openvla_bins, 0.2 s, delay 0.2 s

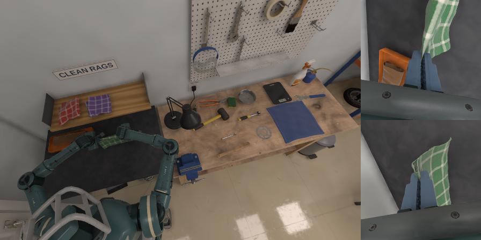R -350 85 1174, -7 7 99, 25 97 -5, 3. L -568 138 1158, -8 8 99, 24 97 -5, 4. Base. Camera 1218, -4 -47 -88

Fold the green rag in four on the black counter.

129 130 129 129 128 128 0 128 130 129 130 128 128 14 128 128 128
